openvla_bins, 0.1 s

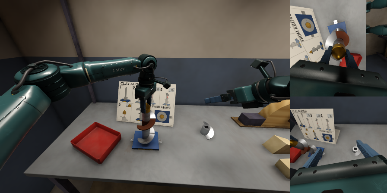R 309 9 400, -22 18 96, 96 -14 25, 110. L 5 55 469, -1 86 51, -51 43 -75, 40. Base. Camera 1410, 0 -87 -50

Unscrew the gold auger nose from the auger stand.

128 128 128 128 128 128 255 128 128 128 128 94 108 67 128 128 128
